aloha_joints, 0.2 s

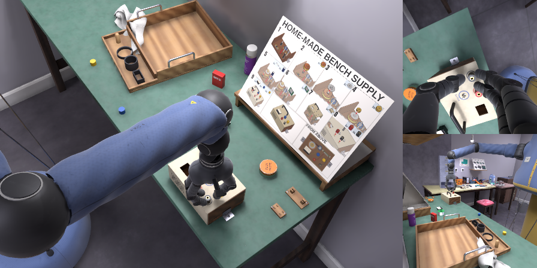R joints 103 55 -119 98 -71 5 -45, 752 -447 113, -1 0 -100, -100 4 1, 18, tips 0 -21 177, 15 20 178, -15 19 178. Torso joints 748. Base. Camera 608 -993 1159, 13 58 -80, 98 -22 0
[1.793, 0.951, -2.076, 1.716, -1.242, 0.086, -0.784, 0.12, 0.000, -0.021, 0.177, 0.015, 0.020, 0.178, -0.015, 0.019, 0.178, 0.748, 0.000, 0.000, 0.000]

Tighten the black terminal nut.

[1.823, 0.938, -2.126, 1.722, -1.216, 0.097, -1.206, 0.12, 0.000, -0.022, 0.177, 0.015, 0.019, 0.178, -0.015, 0.019, 0.178, 0.748, 0.000, 0.000, 0.000]
